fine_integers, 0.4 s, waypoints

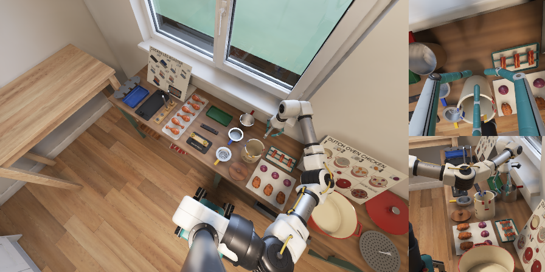R 655 -115 164, -1 0 -100, -75 -66 1, 36, tips 0 -20 199, 23 13 200, -23 13 200. Camera 41 22 1142, 37 21 -90, 48 -88 -1
65546,-11455,16407,28570,-12990,-159,3591,0,-1974,19943,2305,1341,19961,-2303,1342,19961

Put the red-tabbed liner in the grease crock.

72587,443,13146,30868,-5988,43,3568,0,-2002,19939,2295,1329,19954,-2294,1329,19954
